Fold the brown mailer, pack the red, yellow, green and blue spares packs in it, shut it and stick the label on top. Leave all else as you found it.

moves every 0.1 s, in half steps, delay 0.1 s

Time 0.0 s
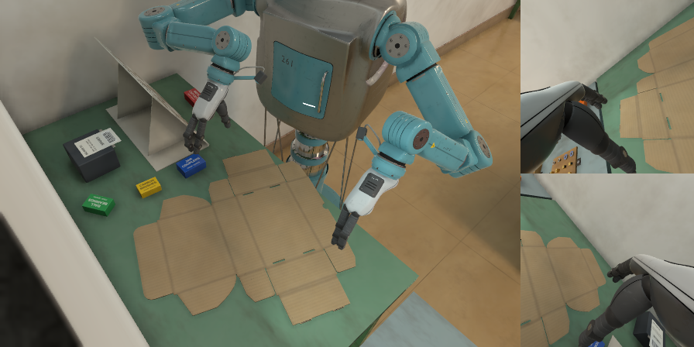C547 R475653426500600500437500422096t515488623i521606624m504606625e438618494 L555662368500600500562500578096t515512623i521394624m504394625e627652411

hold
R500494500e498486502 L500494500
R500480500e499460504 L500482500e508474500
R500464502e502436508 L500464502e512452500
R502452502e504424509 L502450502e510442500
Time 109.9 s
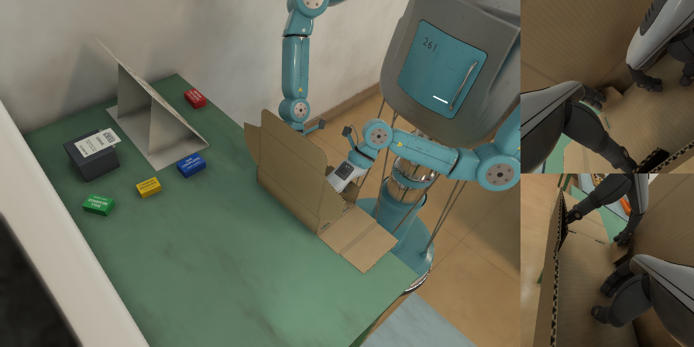C547 R532705431500600501501501400026t516524623i521565624m505565624e535602499 L554697410501600500576500565096t516516621i521390622m504394626e643655405

L490504508t501504498i500504501
L492504509t502503499i500505502
L492504509t503502500i500505503
Lt505502500i500502502
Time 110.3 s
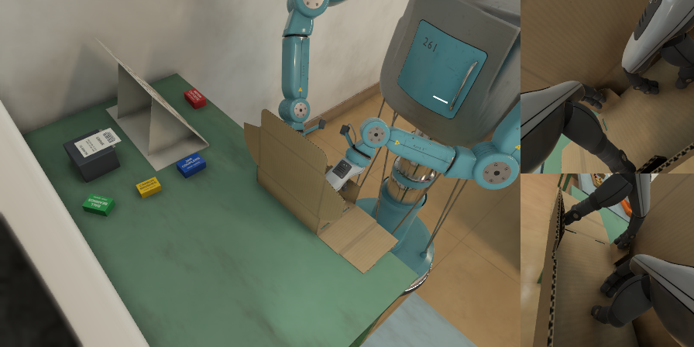C547 R532705431500600501501501400026t516524623i521565624m505565624e535602499 L553697412501600500576500565096t514516621i521393623m504394626e641655406

L507504488t503502499
L521502468t503502499
L536502451499500502500t501501499
L540502447497502505500t500499500m500499499
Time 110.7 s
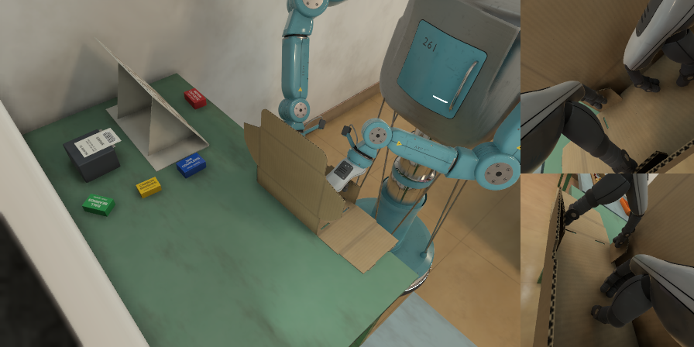C547 R532705431500600501501501400026t516524623i521565624m505565624e535602499 L555697410500600500576500565096t518515622i521395624m504394626e643656405

L540500452495504504500t500498501i500499500e555500458
L535500460495506504500t498498501
L520502474t498498501
hold
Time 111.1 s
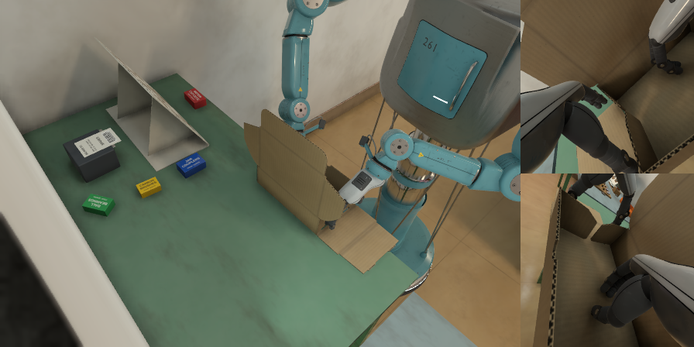C547 R532705431500600501501501400026t516524623i521565624m505565624e535602499 L563696400497600497578504562096t517514622i521395624m504393625e654656397

Lm500500501
hold
hold
hold
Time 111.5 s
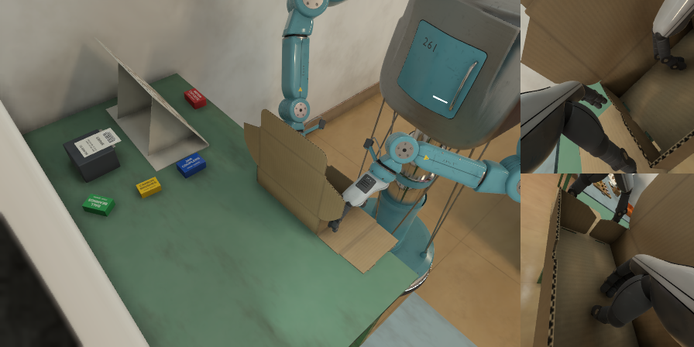C547 R532705431500600501501501400026t516524623i521565624m505565624e535602499 L564696399496600497578505562096t516513623i521394624m504393625e656656396

hold
L497504498
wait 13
L522500494493504508500t499495501i500504501m500501499
L546498492488508516500t499488501i500510501m500507499
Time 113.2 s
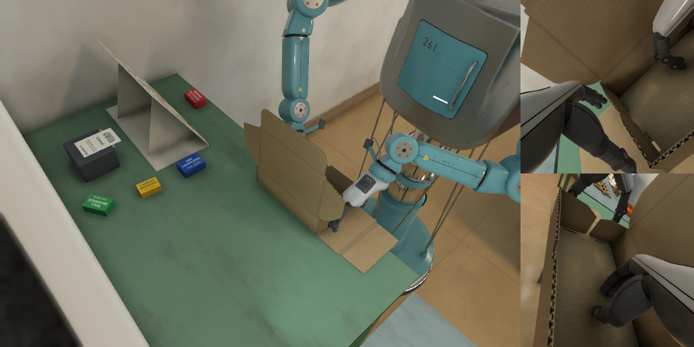C547 R532705431500600501501501400026t516524623i521565624m505565624e535602499 L564696399496600497578506562096t516513623i521395624m504393626e656656396

L561500499484512523500t500483501i500515501m500512500
L560500508481514528500t500486500i500512500m500513500
L552504522480514530500t500487500i500511500m500513500
L543506530482514531500t500494500i500511500m500512500
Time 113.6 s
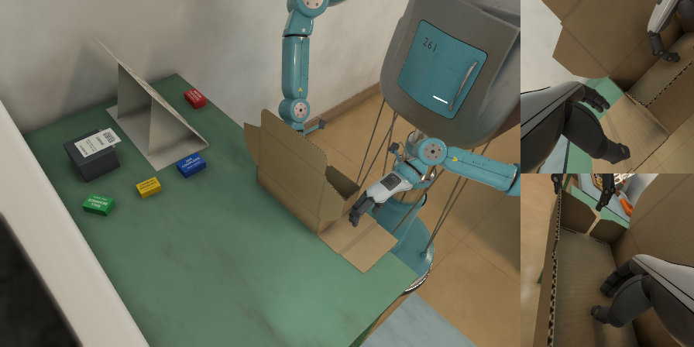C547 R532705431500600501501501400026t516524623i521565624m505565624e535602499 L577696399477596485580527553071t515495624i521411625m504407625e674655393

L539508532482514531500t500494500i500505500m500512500e570490516
L537508531482514531500t500495500i500504500m500505500e562490518
L529508529485512526500i500503500m500504500e549492520
L523508523488508521500t500495500i500505500m500501500e532494517
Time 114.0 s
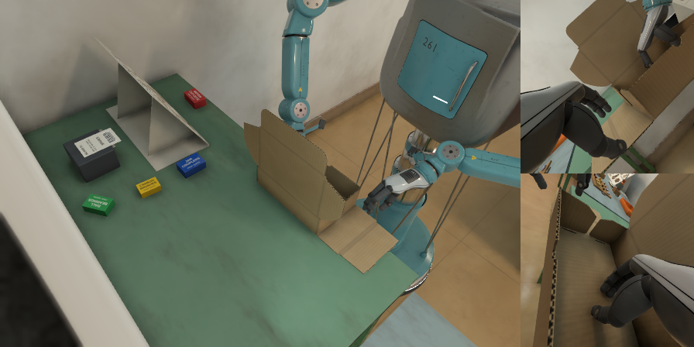C547 R532705431500600501501501400026t516524623i521565624m505565624e535602499 L585696406454586477576551539054t515487624i521419626m504419625e689653396

L512506512493504512500t500499500i500502500m500502500e517496507
Lt500495500i500503500m500502500e505498503
Lt500501500i500499500m500501500
hold
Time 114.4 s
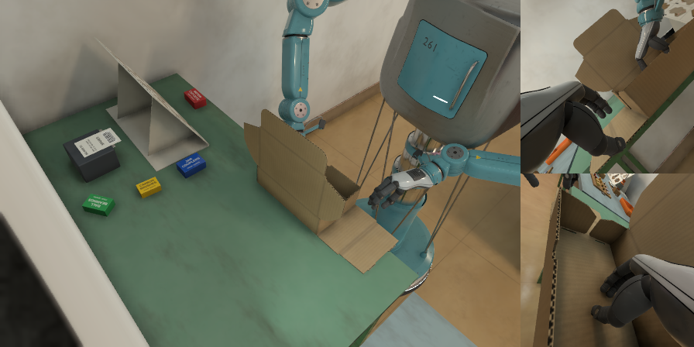C547 R532705431500600501501501400026t516524623i521565624m505565624e535602499 L587696408447581475573559535047t515483624i521423626m504421625e694652398

L497502498
L493514496499500502500
L489534491498500503500
L481548484498500508500
L475550479498500508500
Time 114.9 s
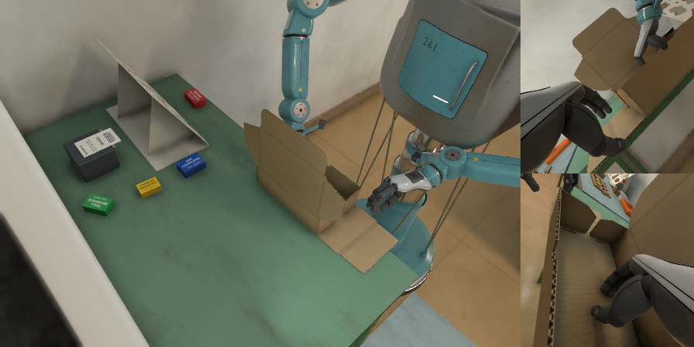C547 R532705431500600501501501400026t516524623i521565624m505565624e535602499 L586699408446580474572560535049t515485624i521421626m504421625e693653399

L471536474497500505500
L464512470499502502500
L467486473500506500500
L478464487500512500500
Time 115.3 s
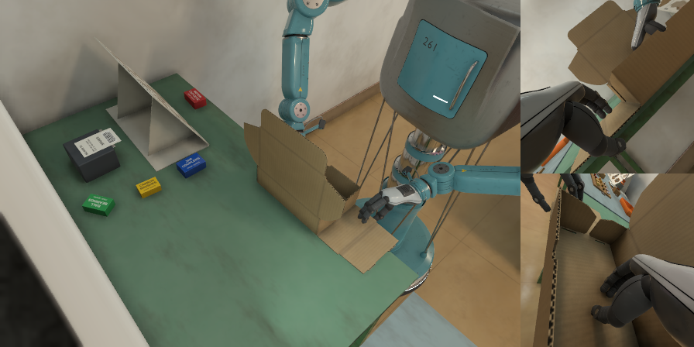C547 R532705431500600501501501400026t516524623i521565624m505565624e535602499 L580706403442577473570564533049t515485624i521421626m504421625e687655400

L488452500500516500500
L486450508500516500500t500497500
L480454514500518500500
L476458521500518500500t499495500
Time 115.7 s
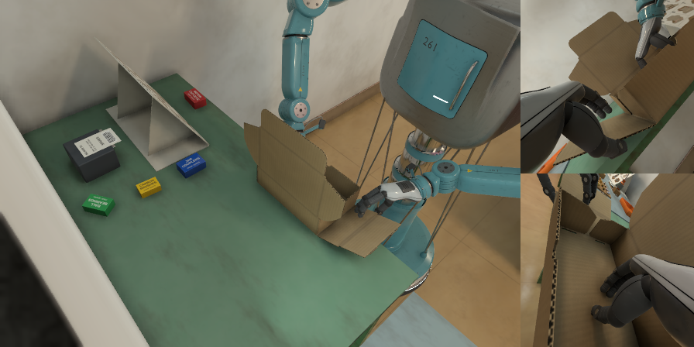C547 R532705431500600501501501400026t516524623i521565624m505565624e535602499 L577697403440577478572564526053t516489624i521421626m504421625e688653394

L474464524500518500500
L472472528503516499500t500494500
L485488514
L503510490500494500500e503502502
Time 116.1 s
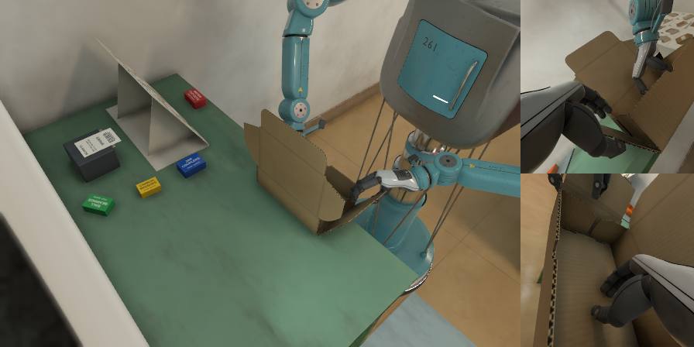C547 R532705431500600501501501400026t516524623i521565624m505565624e535602499 L572690408438577486575564517051t514487624i521421626m504421625e686651390

L526526476501480498500e517504515
L537530477502474497500t502497500
L540520479504472493500
L539506477507472488500
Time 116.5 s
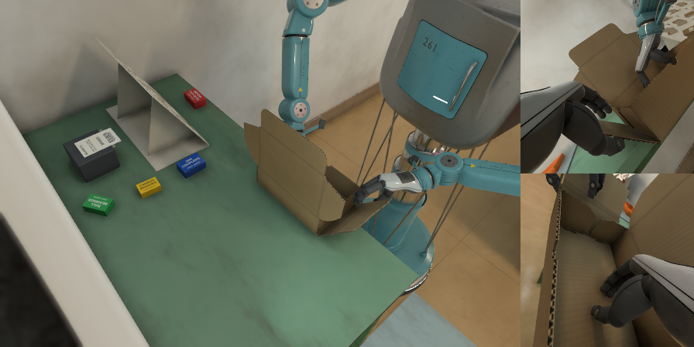C547 R532705431500600501501501400026t516524623i521565624m505565624e535602499 L577693405440578481574563525047t514483624i521421626m504421625e688652393

L534484462514474480500t501500500
L526462441523478472500t500502500
L519452425529482466500e492462428
L512454417530484464500e481452414
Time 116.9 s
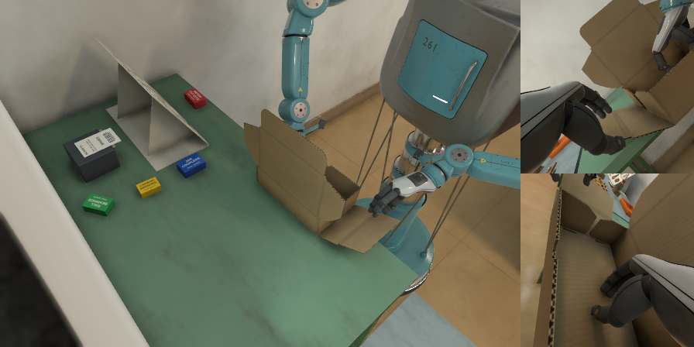C547 R532705431500600501501501400026t516524623i521565624m505565624e535602499 L585690397455587479575550544047t516483624i521421626m504421625e692650391

L505476412528488468500t500502500e477452421
L497504410526492476500t500501500
L492522416520496482500
L489524433513498489500
